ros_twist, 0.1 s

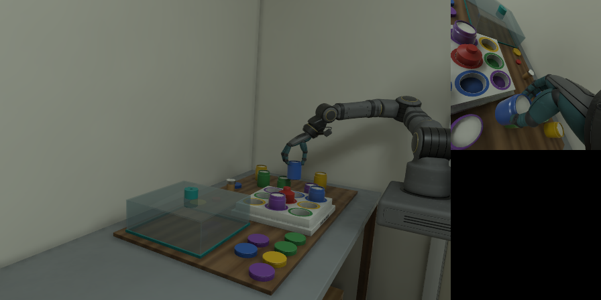R 494 33 153, 0 0 -100, 86 52 0, 42, tips 13 10 105, 17 64 105, 3 66 105. Base. Camera 61 1247 420, 51 -84 -18, -85 -53 4

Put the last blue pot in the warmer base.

twist: {linear: {x: -0.082, y: 0.192, z: -0.051}, angular: {x: 0.02, y: 0.00, z: 0.06}}
gripper: {position: 0.027}
thumb: {thumb_x: 0.000, thumb_y: 0.000, thumb_z: 0.000}
index: {index_x: 0.000, index_y: 0.000, index_z: 0.000}
middle: {middle_x: 0.000, middle_y: 0.000, middle_z: 0.000}
cmd_vel: {linear: {x: 0.000, y: 0.000}, angular: {z: 0.00}}
